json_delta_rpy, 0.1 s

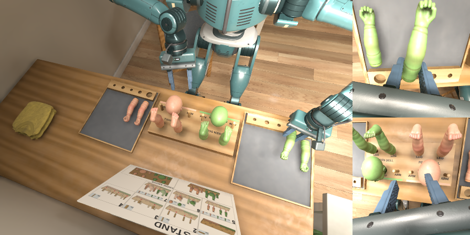R 445 -89 224, 37 18 -91, 28 -96 -8, 50. L 463 335 87, 4 -11 -99, -21 -97 10, 28. Base. Camera 803 59 755, -39 -21 -90, -32 95 -8

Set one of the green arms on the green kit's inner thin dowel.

{"right": {"position": {"x": -1.5, "y": 5.7, "z": 8.8}, "rotation": {"roll": 1.2, "pitch": -2.4, "yaw": 3.3}}, "left": {"position": {"x": 0.4, "y": -8.5, "z": 7.4}, "rotation": {"roll": -1.8, "pitch": -1.0, "yaw": -3.6}, "grip": 0.00}}
